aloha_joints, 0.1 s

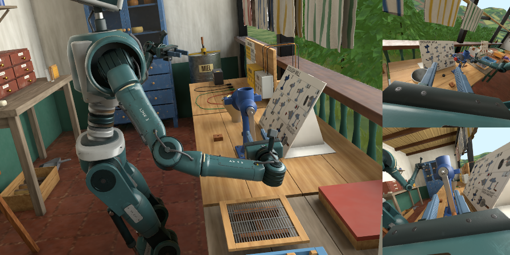R joints 17 36 -4 56 -43 97 -103, 458 -302 140, 19 96 21, 98 -20 3, 37. L joints 5 30 45 121 -74 90 -37, 380 328 354, 59 -79 -14, -80 -60 0, 43. Torso joints 439. Base. Camera 22 -1304 560, 20 92 -33, 96 -25 -11
[0.081, 0.530, 0.785, 2.108, -1.294, 1.572, -0.638, 0.39, 0.299, 0.622, -0.070, 0.980, -0.753, 1.702, -1.802, 0.34, 0.439, 0.000, 0.000, 0.000]

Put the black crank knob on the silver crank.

[0.081, 0.530, 0.785, 2.108, -1.294, 1.572, -0.638, 0.39, 0.305, 0.626, -0.070, 0.967, -0.751, 1.714, -1.803, 0.34, 0.439, 0.000, 0.000, 0.000]
